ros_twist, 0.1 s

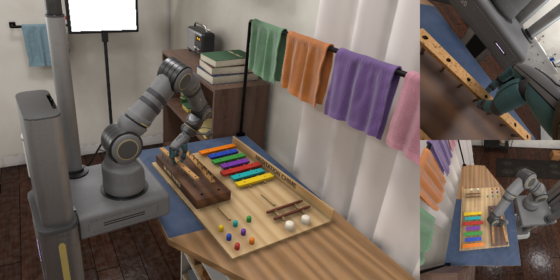R 321 155 94, 0 1 -100, -100 -6 0, 7, tips 13 24 104, 13 51 105, 6 35 58. Base. Camera -250 -1035 838, 46 77 -44, 87 -49 4

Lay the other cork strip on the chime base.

twist: {linear: {x: -0.010, y: 0.002, z: -0.030}, angular: {x: 0.00, y: 0.00, z: 0.00}}
gripper: {position: 0.000}
thumb: {thumb_x: 0.000, thumb_y: 0.000, thumb_z: 0.000}
index: {index_x: 0.000, index_y: 0.000, index_z: 0.000}
middle: {middle_x: 0.000, middle_y: 0.000, middle_z: 0.000}
cmd_vel: {linear: {x: 0.000, y: 0.000}, angular: {z: 0.00}}
